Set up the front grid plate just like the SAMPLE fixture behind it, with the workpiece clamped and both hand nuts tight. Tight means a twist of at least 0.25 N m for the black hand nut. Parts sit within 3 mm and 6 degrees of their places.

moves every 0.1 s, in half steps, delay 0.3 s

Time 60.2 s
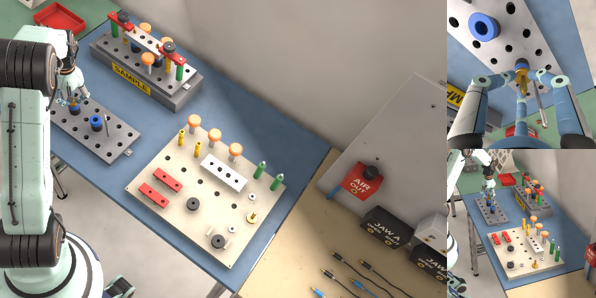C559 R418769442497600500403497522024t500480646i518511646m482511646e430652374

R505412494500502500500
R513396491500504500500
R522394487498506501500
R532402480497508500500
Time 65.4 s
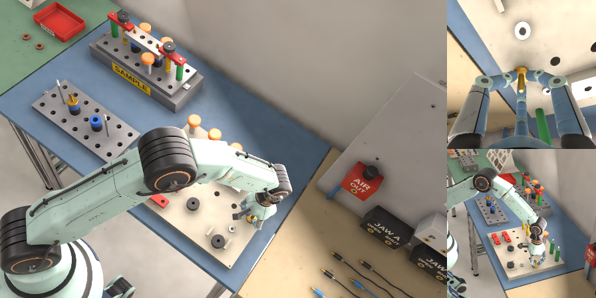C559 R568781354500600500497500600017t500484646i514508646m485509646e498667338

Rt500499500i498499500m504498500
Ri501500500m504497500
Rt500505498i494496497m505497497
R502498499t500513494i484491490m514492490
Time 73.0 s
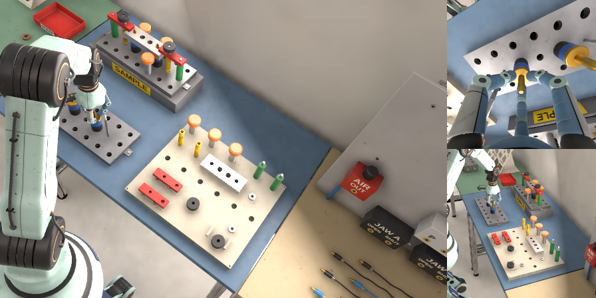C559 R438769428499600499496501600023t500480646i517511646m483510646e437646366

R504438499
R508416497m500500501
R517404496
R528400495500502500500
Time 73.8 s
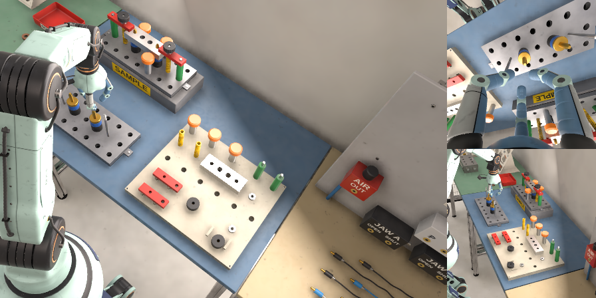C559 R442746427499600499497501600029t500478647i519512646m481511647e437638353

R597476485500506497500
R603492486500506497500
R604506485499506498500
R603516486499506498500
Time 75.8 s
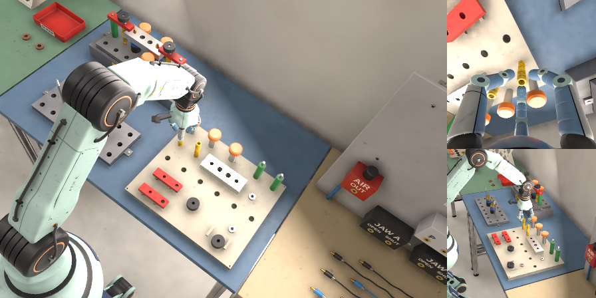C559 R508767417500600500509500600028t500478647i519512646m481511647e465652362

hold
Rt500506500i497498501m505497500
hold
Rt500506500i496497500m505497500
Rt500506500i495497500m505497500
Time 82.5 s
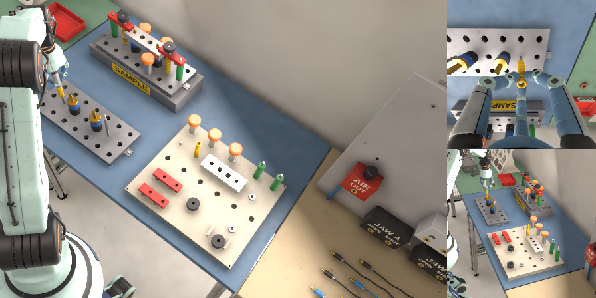C559 R407759450501600502458499591011t500487647i513506646m488507647e424652375

R502524499
R500514500t499511495i487496494m515490491
R500508500
hold
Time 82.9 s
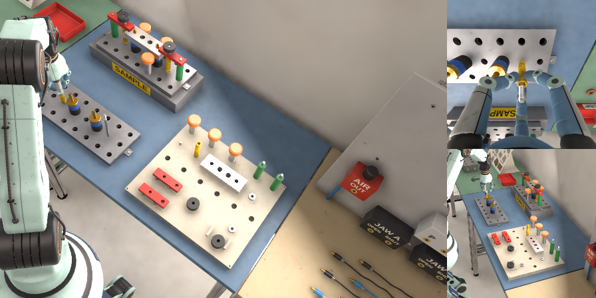C559 R407767450501600502458499591011t500488647i513506646m488507647e423655378

hold
R500502500t499508496i490496496m512493493
Rt500503499i497499499m504497498
Rt500499500i501500500m499500500
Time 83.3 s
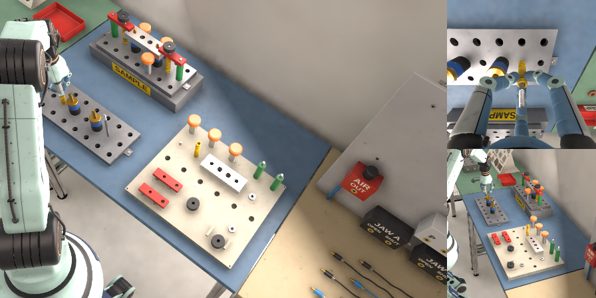C559 R407769450501600502458498591013t500487647i513507647m487508647e423656378

Rt500497500i503501500m498501500
Rt500495500i504502500m496502500
Rt500490499i508505499m493504499
Rt500493500i504503500
Rm497502500
R500496500
R500474500
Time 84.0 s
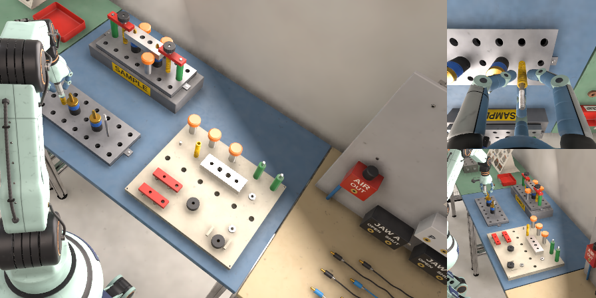C559 R407769450501600502458498591026t500479646i519510646m482510647e423656378

R500446500
R502418499
R505400497
R507394495
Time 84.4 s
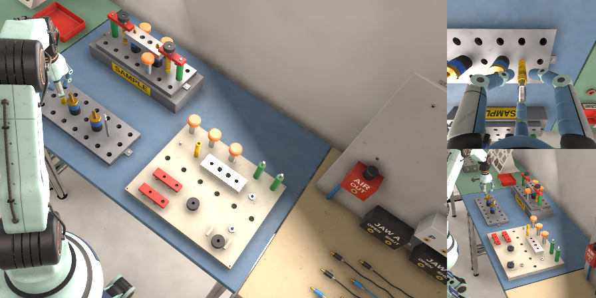C559 R407765450501600502458498591030t500477647i520511647m480512647e423655377

R511394495497500500500
R526400492497498500500
R545416483
R572456474500496500500
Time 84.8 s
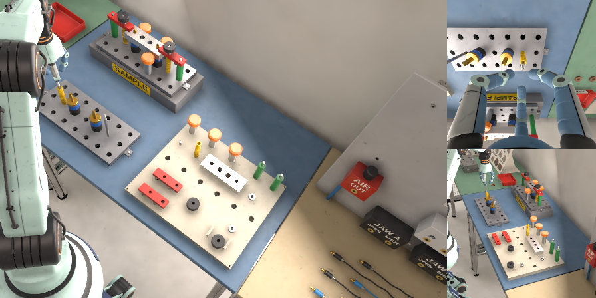C559 R409744449501600503458498591029t500477647i520511647m480512647e425648369

R593494466500494500500
R602514465497494500500
R602516465497492500500
R602518465499492498500
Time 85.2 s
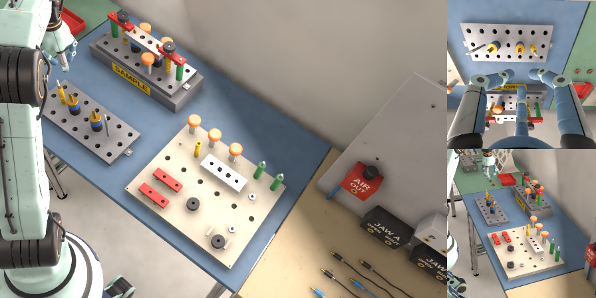C559 R418730446501600502456498590029t500477647i520511647m480512647e429642361

R601516463499494498500
R601516463500494500500
R604516463500494500500
R602516465499494498500
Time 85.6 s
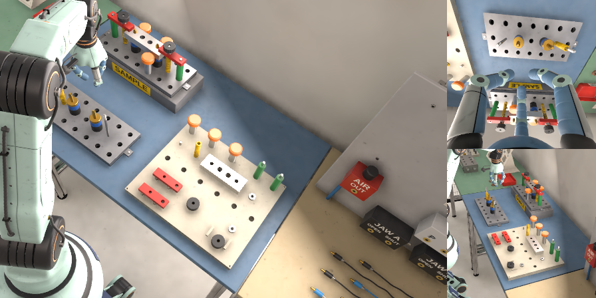C559 R443733437500600501451499587029t500477647i520511647m480512647e437639355

R604516463499494498500
R604516463499492498500
R601514463499492498500
R601514463499494498500
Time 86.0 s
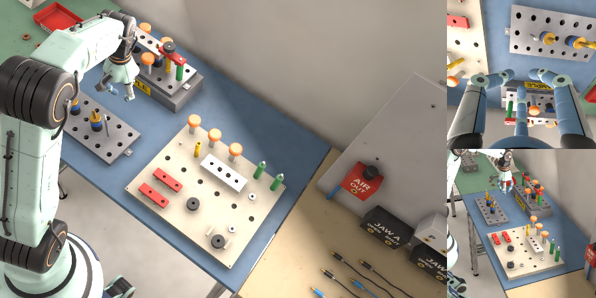C559 R463736429500600501447499585029t500477647i520511647m480512647e443638351

R602516465499494498500
R605518465499494498500
R602516465499494498500
R602516465499494498500
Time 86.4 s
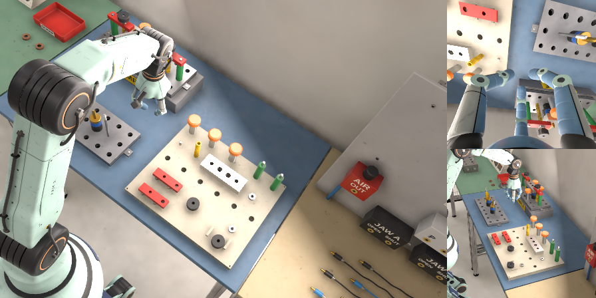C559 R488740420499600501442499582029t500477647i520511647m480512647e449639350

R600520464499494498500
R584546470499494498500
R563570478499496498500
R535580490
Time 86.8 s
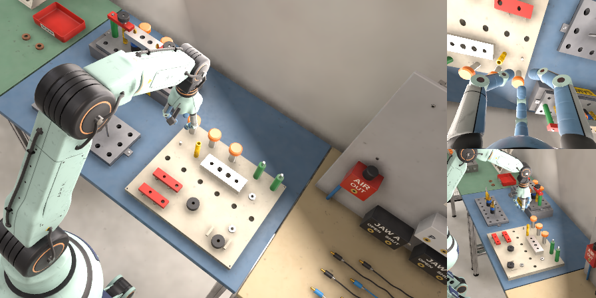C559 R510744412499600500439499579029t500477647i520511647m480512647e458643351

R515576497
R503560500
R500544500
R500530500
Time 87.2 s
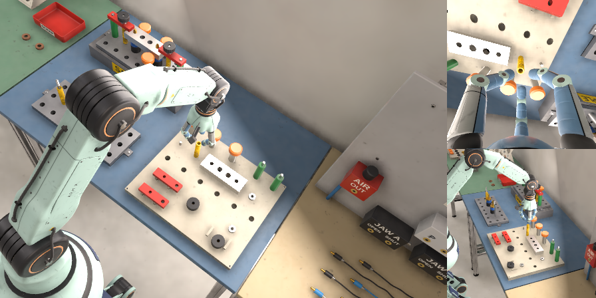C559 R522759408499600500437500577029t500477647i520511647m480512647e468649355

R500520500
hold
hold
hold
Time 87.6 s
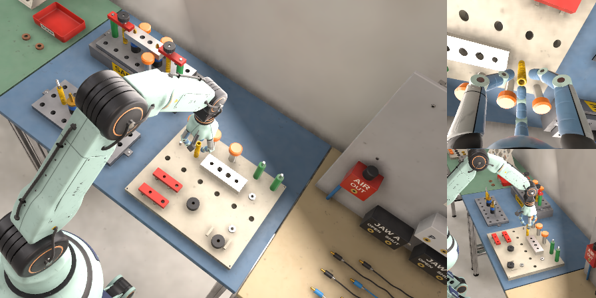C559 R522767408500600500437500577029t500477647i520511647m480512647e471653358

Rt500506500i496498500m505497500
hold
Rt500506500i496498500m505497500
Rt500506500i496498500m505497500
Rt500506500i496498500m505497500
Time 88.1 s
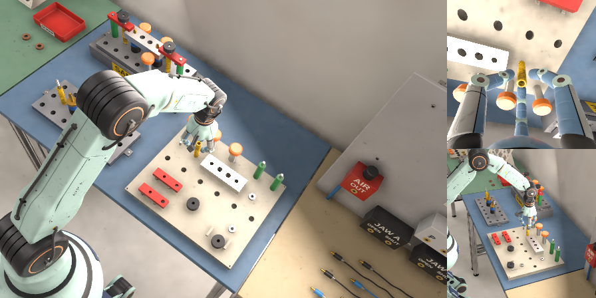C559 R522768408500600500437500577029t500478647i520511647m480512647e471653359

Rt500506500i495497500m505497500
Rt500503499i497498499m504498498
Rt500506496i492495495m509494494
Rt500510494i487492492m514491491
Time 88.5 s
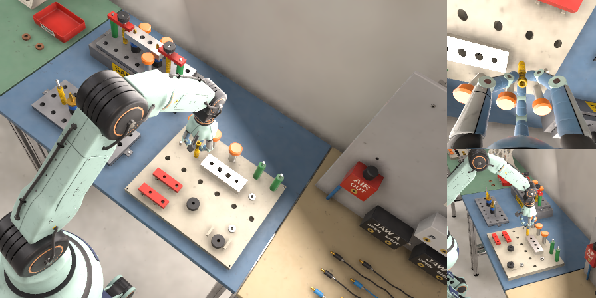C559 R522768408500600500437500577015t500486647i515509647m487508648e471653359

Rt500511494i486492492m515491491
hold
Ri487493493
R500498500
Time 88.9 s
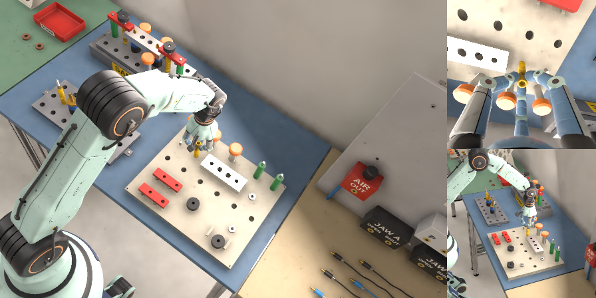C559 R522768408500600500437500577012t500487647i513507646m488507647e471653359

R500494500
R500484500
R500474500
R500470500
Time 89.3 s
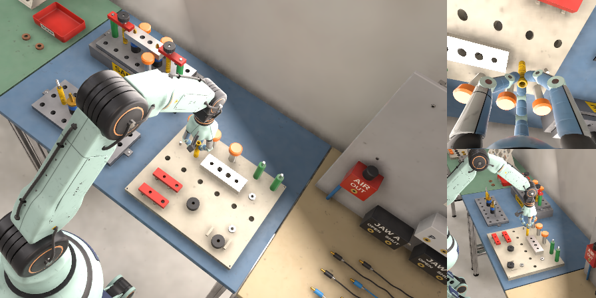C559 R522768408500600500437500577011t500488647i513507646m488507647e471653358

R499470498
R500474500
R500478500
R500488500
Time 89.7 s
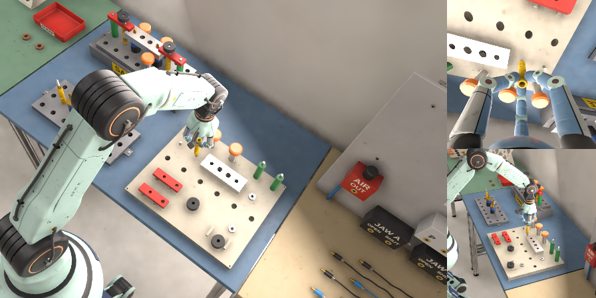C559 R522762408500600500437500577011t500488647i513507646m488507647e470652357

hold
hold
hold
R482484503
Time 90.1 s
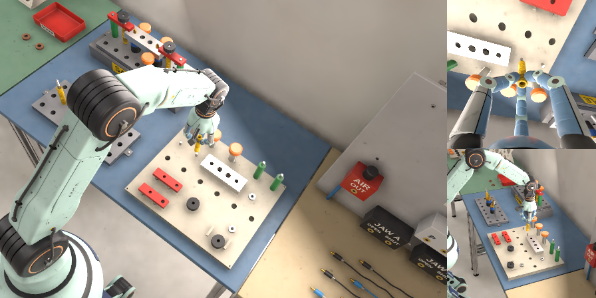C559 R522758408500600500437500577011t500488647i513507646m488507647e469650356

R463468507i487494493
R441458510
R420456512500498500500
R410456515
R407456517
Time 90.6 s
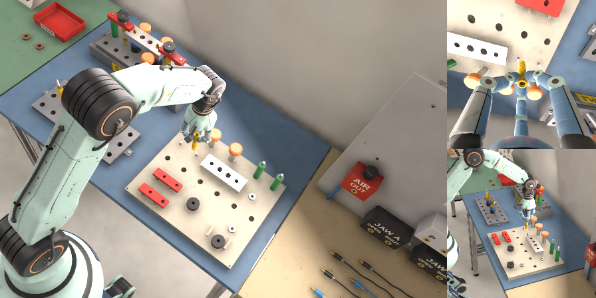C559 R518755408500600500437500577011t500488647i513507646m488507647e466648354

R407458517501500502500
R406460515
R407462514
R406460515
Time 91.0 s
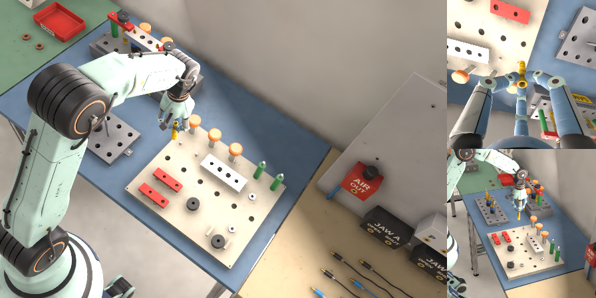C559 R503747411501600500436500577011t500488646i513507646m488507647e454641350

R407464517
R405466518
R402470518501500502500
R404476516
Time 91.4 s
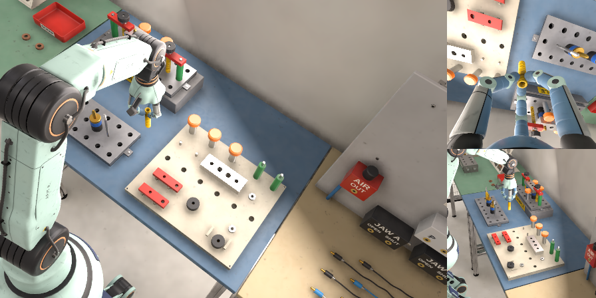C559 R479737415501600501436500577011t500488646i513507646m488507647e445636344

R417490514
R430506512
R457518508
R483522504
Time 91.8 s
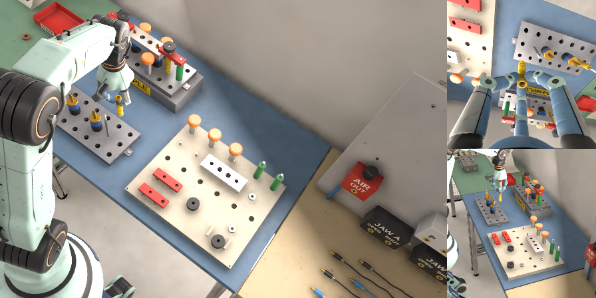C559 R459730419501600501436500577011t500488646i513508646m488507647e439634340

R497514502
hold
hold
hold
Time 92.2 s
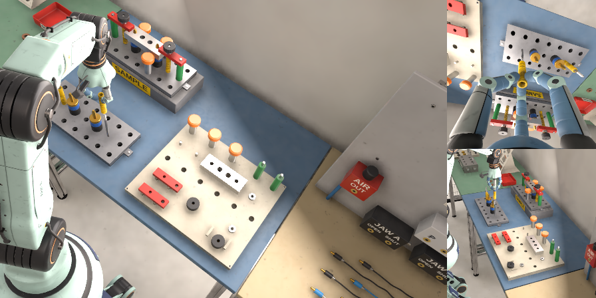C559 R449733421501600501436500577011t500488646i513508646m488507647e438634341

R500502500
R502506499503500500500
R502514499
R499520498
R498520501
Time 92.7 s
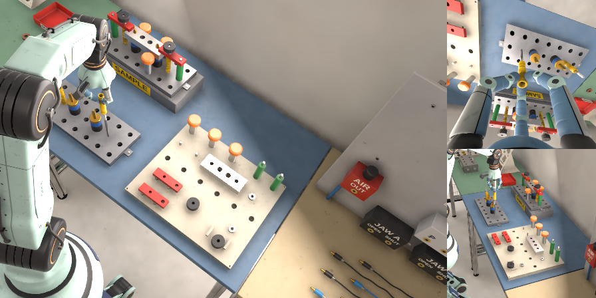C559 R448734421500600501436499577011t500488646i513508646m488507647e438634342

R498518501
R497524502
R496534505
R496546505
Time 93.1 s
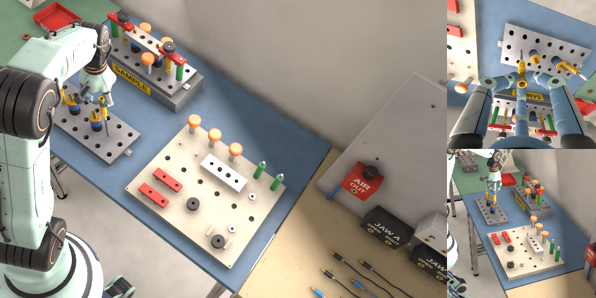C559 R448738421500600502436498577011t500488646i513508646m488507647e438634342

R498554504
R500558503
R501558502
R500556503
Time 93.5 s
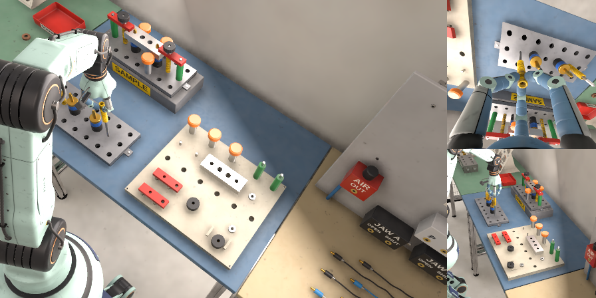C559 R448747422500600502436498577011t500488646i513508646m488507647e438636347

R500552503
R500546500
R503540498i487496494m514493492
R503530498
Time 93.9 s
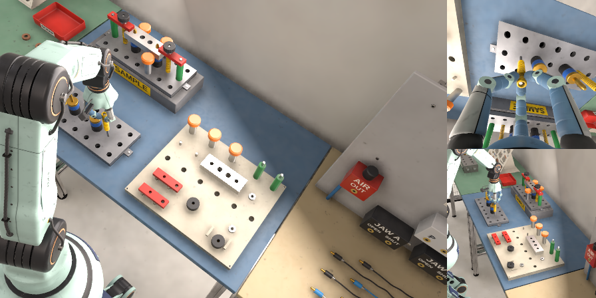C559 R448759421500600502436499577011t500487647i513506646m488506647e440639353

R502524499
R500516500
R500508500
hold
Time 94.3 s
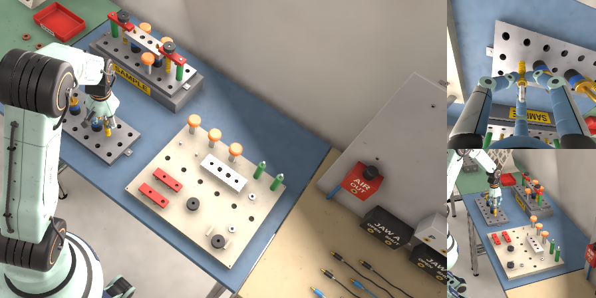C559 R448767421500600502436498577011t500488647i513508646m488507647e441642358

hold
Rt500505498i494497497m508495496
Rt500499500i499500500m500499500
Rt500498500i502501500m498501500
Rt500496500i504502500m497502500
Rt500489500i509505500m492505500
Rt500489500i509505500m491506499
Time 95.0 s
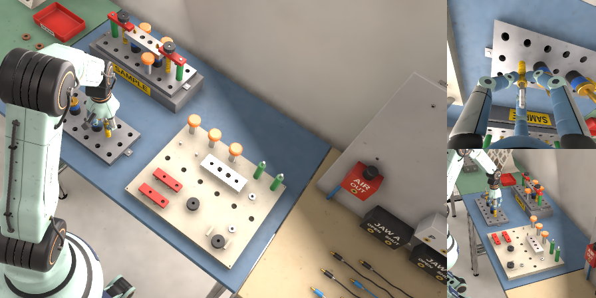C559 R448768421500600502436498577014t500486647i513508646m486507647e441642359

R500500500i505503500m494504499
Rt500498500m498502500
hold
hold
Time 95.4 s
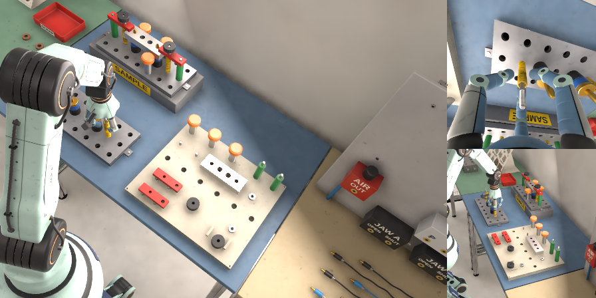C559 R448769421500600502436498577033t500476647i522513646m479512647e441642359

R500486500
R500460500
R502432499
R503410498
R506396498
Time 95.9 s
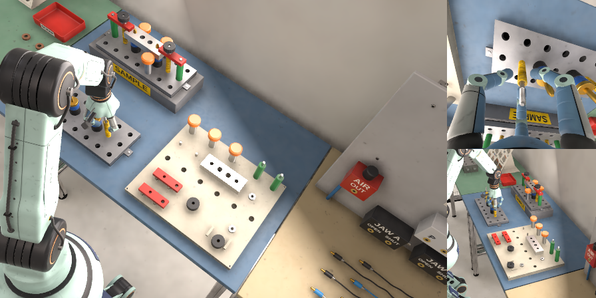C559 R448766421500600502436498577035t500475647i522513646m478513647e441642359

R508392497
R521394495
R537406491497502500500
R561434486
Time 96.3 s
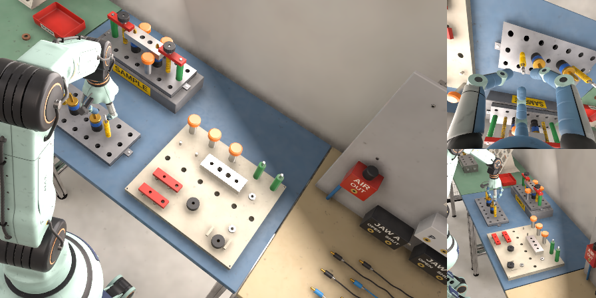C559 R449746421500600503436498577035t500475647i522513646m478513647e439637348

R588476482498504501500
R603504479
R609512477499504498500
R609510477
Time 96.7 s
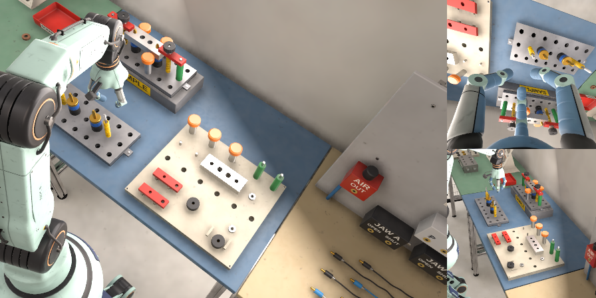C559 R459729418500600502437498578035t500475647i522513646m478513647e439633338

R610510476499502498500
R609512474499504498500
R608512476499504498500
R609510477499504498500
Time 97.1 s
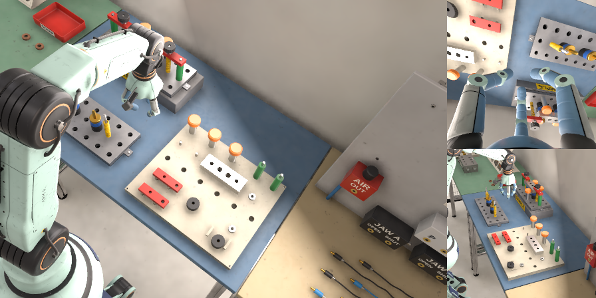C559 R483731413499600502439498579035t500475647i522513646m478513647e444635340

R607510478
R610512476499504498500
R610512476
R606510477500504497500
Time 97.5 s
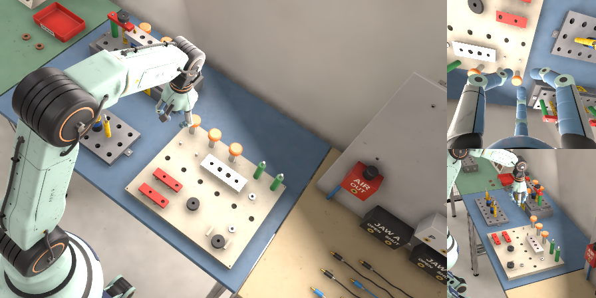C559 R503733408499600501441498581035t500475647i522513646m478513647e452638344

R606510477
R609510477499504498500
R610510476
R610510476499504498500
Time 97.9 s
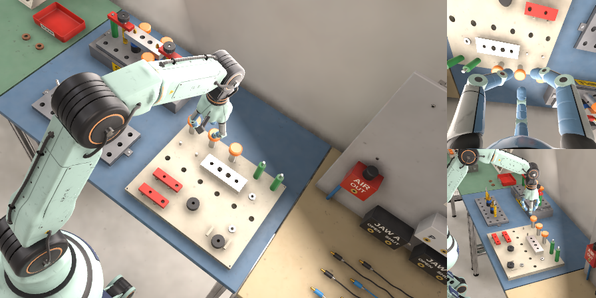C559 R530735402499600501443498582035t500475647i522513646m478513647e465644348

R608510476
R604520478499502498500
R594534480499504498500
R574558484
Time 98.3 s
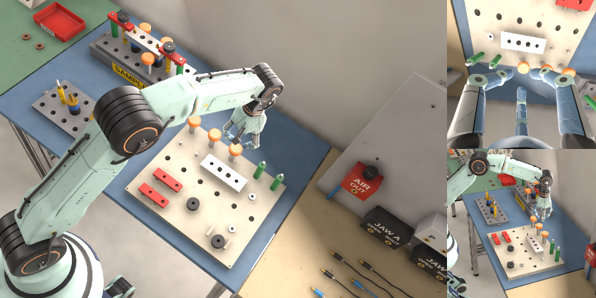C559 R551737397499600500445499583035t500475647i522513646m478513647e480654351

R545584491
R522596497
R507588500
R501572502
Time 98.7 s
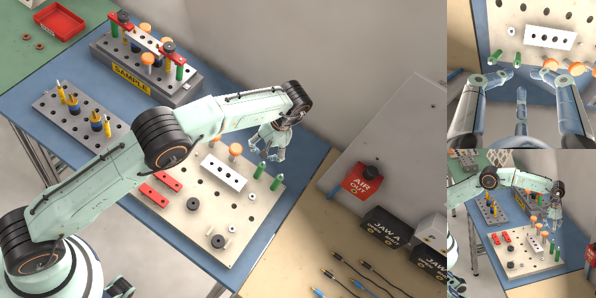C559 R572747392499600500447500585035t500475647i522513646m478513647e495670352

R498552501
R500538500
R500524500
R500516500
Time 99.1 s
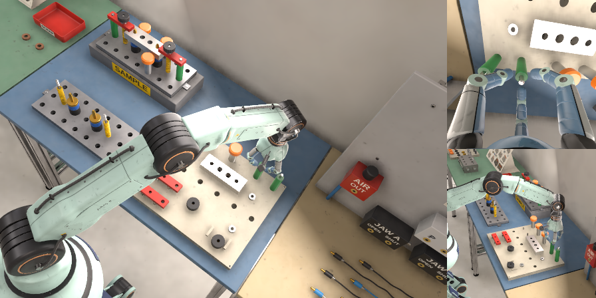C559 R574765392499600500447500585035t500475647i522513646m478513647e499677354

hold
hold
hold
Rt500505500i496498500m505497500
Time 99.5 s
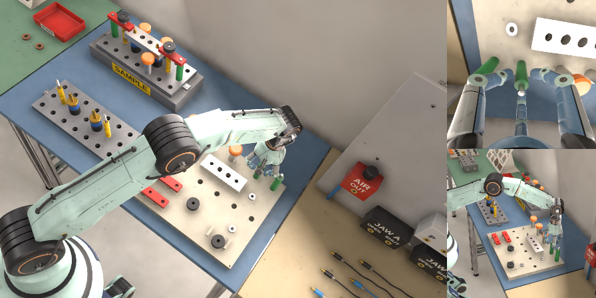C559 R574769392500600500447500585035t500475647i522513646m478513647e500679354

hold
Rt500506500i496498500m505497500
Rt500505500i496497500m505497500
Rt500505500i496497500m505497500
Ri496497500m505497500
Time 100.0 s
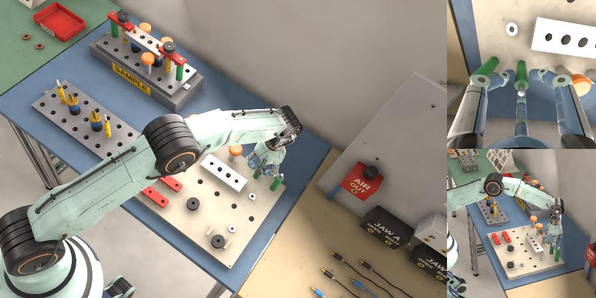C559 R574769392500600500447500585027t500479647i519512646m482511647e500679354

Rt500505498i495497498m506496497
Rt500513493i485491491m516490490
R500498500t500520488i476486484m524486482
R500492500t500522487i475485482m526485481
R500484500t500521488
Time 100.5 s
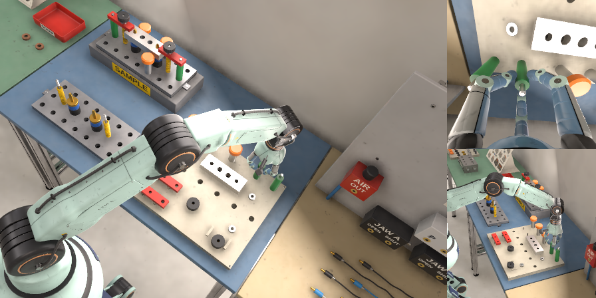C559 R574769392500600500447500585020t500482648i517510647m485509648e500679354

R500474500
R500472500
R500476500
R500484500
